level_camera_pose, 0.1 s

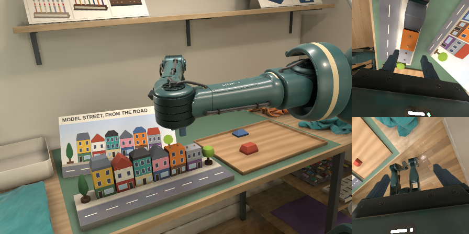R 722 192 1034, -12 99 -1, 99 12 4, 110. L -18 345 881, -1 100 -1, -43 1 90, 55. Base. Camera 1290, -2 32 95, 100 7 0
R680548508488599499599512504110 L496586470499600499457501590055 B500500500

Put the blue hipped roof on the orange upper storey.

L507588479499600499457501591055
